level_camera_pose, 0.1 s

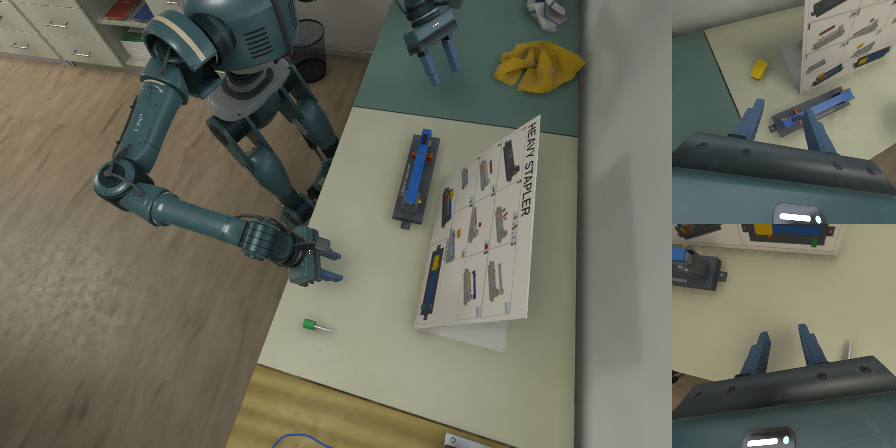R -86 748 297, 56 83 5, 8 0 -100, 40. L 187 614 716, 38 78 -49, -78 -1 -62, 54. Base. Camera 851, -10 88 47, 99 11 0
R478687324556583505508500400040 L547654429538578451422499438054 B500500500

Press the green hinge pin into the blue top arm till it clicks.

R471690313556583496492500400040
